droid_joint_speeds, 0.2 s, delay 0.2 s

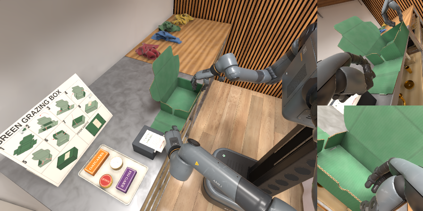R joints 5 21 -40 125 -5 -87 42, 472 -84 905, 0 0 -100, 100 7 0, 27, tips 17 25 124, 25 68 125, 6 69 125, -15 69 121. L joints -12 69 -7 113 116 -37 -64, 473 287 877, 24 -32 -92, -53 74 -40, 0, tips 35 -77 94, 30 -110 121, 6 -41 64, -13 -37 60. Torso joints 694. Base. Camera 356 658 1555, 30 -59 -75, -89 -45 -1

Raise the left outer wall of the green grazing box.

[-0.08, 0.01, -0.06, -0.14, -0.08, 0.21, 0.07, 0.90, 0.000, 0.020, 0.000, -0.002, -0.021, 0.000, 0.000, -0.025, 0.000, 0.002, -0.021, 0.000, 0.00, 0.00, 0.00, 0.00, 0.00, 0.00, 0.00, 1.00, 0.000, 0.000, 0.000, 0.000, 0.000, 0.000, 0.000, 0.000, 0.000, 0.000, 0.000, 0.000, 0.000, 0.000, 0.000, 0.00]
